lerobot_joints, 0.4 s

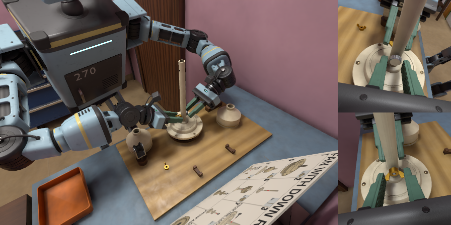R joints 95 24 -90 103 -125 27 9, 491 112 107, 26 83 -50, 97 -24 11, 32. L joints 89 49 -75 83 -44 70 -87, 505 167 106, -21 -86 -47, -97 24 0, 26. Torso joints 420. Base. Camera 854 -230 575, -58 48 -66, 69 72 -7
{"right_j1.pos": 94.6, "right_j2.pos": 23.5, "right_j3.pos": -90.1, "right_j4.pos": 102.9, "right_j5.pos": -124.7, "right_j6.pos": 26.8, "right_j7.pos": 9.5, "right_grip.pos": 29, "left_j1.pos": 88.5, "left_j2.pos": 49.1, "left_j3.pos": -74.7, "left_j4.pos": 83.1, "left_j5.pos": -44.0, "left_j6.pos": 69.9, "left_j7.pos": -87.5, "left_grip.pos": 23, "t1.pos": 420.0, "forward.pos": 0.0, "left.pos": 0.0, "turn_left.pos": 0.0}

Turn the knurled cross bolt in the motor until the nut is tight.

{"right_j1.pos": 88.7, "right_j2.pos": 23.1, "right_j3.pos": -86.1, "right_j4.pos": 107.3, "right_j5.pos": -147.3, "right_j6.pos": 34.1, "right_j7.pos": 11.1, "right_grip.pos": 0, "left_j1.pos": 92.9, "left_j2.pos": 40.8, "left_j3.pos": -79.2, "left_j4.pos": 68.8, "left_j5.pos": -39.1, "left_j6.pos": 86.5, "left_j7.pos": -67.3, "left_grip.pos": 12, "t1.pos": 419.9, "forward.pos": -0.1, "left.pos": 0.2, "turn_left.pos": 0.0}
